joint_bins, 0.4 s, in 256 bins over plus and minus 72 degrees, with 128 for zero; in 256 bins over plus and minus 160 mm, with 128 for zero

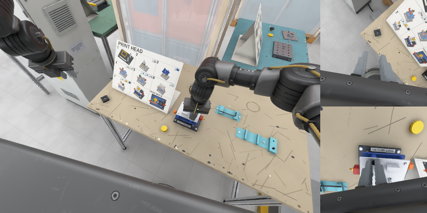R joints 81 5 -102 80 -75 -7 160, 515 -47 964, 0 0 -100, -9 100 0, 8. L joints 138 68 -133 133 -79 -8 -8, 437 464 1194, 36 15 -92, 39 -92 0, 27. Torso joints 895. Base. Head 14 55. Camera 120 18 1580, 55 14 -82, 25 -97 0

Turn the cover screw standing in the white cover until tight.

128 128 128 128 128 128 128 52 128 128 128 128 128 128 128 62 128 128 128 128 128 128
